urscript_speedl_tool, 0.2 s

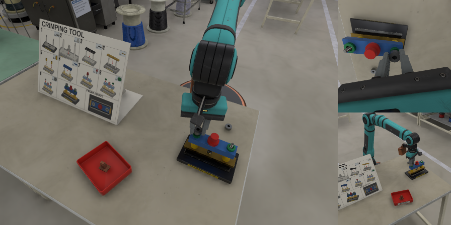R 96 439 347, 0 100 0, -99 0 11, 23. Base. Camera 564, 2 73 69, 100 -3 0

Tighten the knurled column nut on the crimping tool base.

speedl(in_tool([0.000, 0.000, 0.000, 0.00, 0.00, 0.00]), a=5)
rq_move(255)
set_base([0.000, 0.000, 0.00])
